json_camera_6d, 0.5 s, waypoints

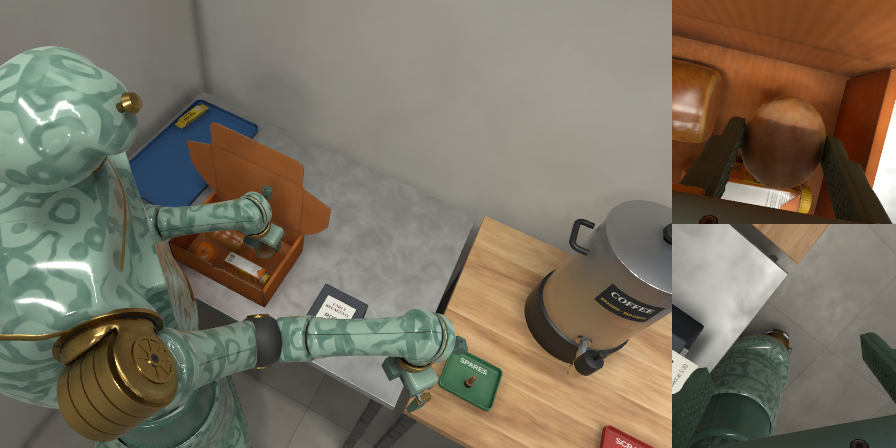R 118 296 939, -11 57 81, 42 77 -48, 110. L -178 45 1237, 3 33 94, 89 43 -18, 57. Base. Camera 1144, 11 -57 -81
{"right": {"position": [0.118, 0.296, 0.939], "rotation": [0.900, -0.291, 0.325, 0.422, 0.769, -0.481], "gripper": 0.110}, "left": {"position": [-0.178, 0.045, 1.237], "rotation": [0.464, -0.841, 0.279, 0.885, 0.431, -0.175], "gripper": 0.057}, "base": [0.000, 0.000, 0.000]}

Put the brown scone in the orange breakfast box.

{"right": {"position": [0.118, 0.296, 0.939], "rotation": [0.900, -0.291, 0.325, 0.422, 0.768, -0.481], "gripper": 0.110}, "left": {"position": [-0.183, 0.069, 1.272], "rotation": [0.463, -0.841, 0.280, 0.886, 0.429, -0.176], "gripper": 0.076}, "base": [0.000, 0.000, -0.001]}
